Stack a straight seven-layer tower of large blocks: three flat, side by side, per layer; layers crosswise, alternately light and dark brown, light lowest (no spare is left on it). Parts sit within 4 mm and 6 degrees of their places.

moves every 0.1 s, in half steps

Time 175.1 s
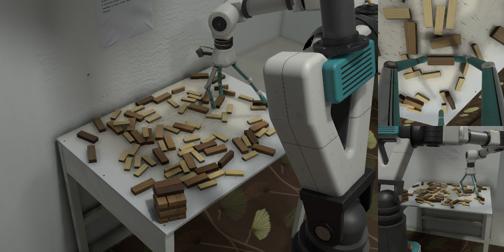C535 R535714586506600498578497563140t500454700i539523700m381569677e610609560

Ri498497500
Rt500504499
Rt500504499i497496500
Ri496496499
Rt500502500i495495499
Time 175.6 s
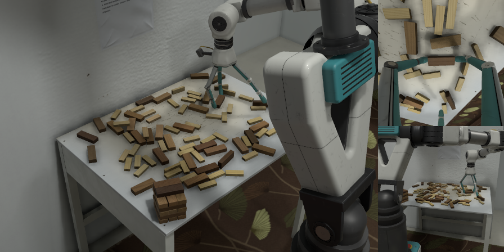C535 R535714586506600498578497563139t500456699i539523700m381569677e610609560

Rt500501500i494494499
Rt500501500
hold
hold
R494462480500504500500
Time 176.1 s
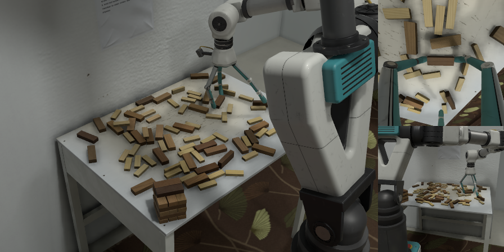C535 R535714586506600498578497563139t500454699i538522699m381569677e610609560

R487424455500508500500e510468502
R473388412500516500500
R463382372499524498500
R456404342499530498500
R450434327499532498500
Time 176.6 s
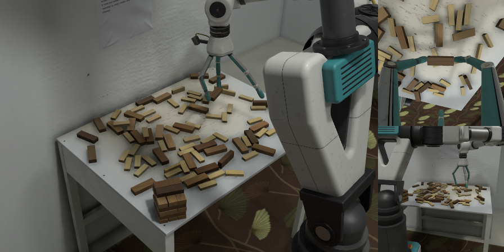C535 R529695566506600497586497552139t500454699i538522699m381569677e612602560

R448466319499534498500e455492508
R446486315499534498500
R446496315500536500500
R448500314498536501500
R448500314498536501500e395512504
